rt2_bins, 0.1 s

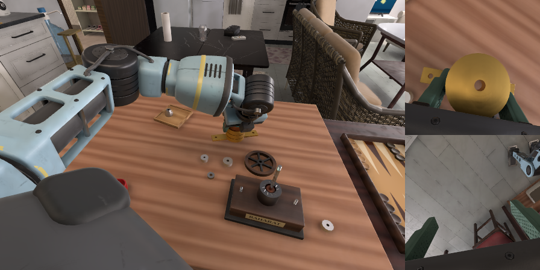R 14 -526 1052, 0 0 -100, 0 100 0, 110. L 635 282 886, 33 37 -87, 75 -66 1, 63. Base. Head 40 42. Camera 187 54 1294, 57 47 -67, 64 -77 0

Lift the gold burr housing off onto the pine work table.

0 128 128 128 128 128 128 0 129 129 118 128 128 128 133 128 128 128 128 128
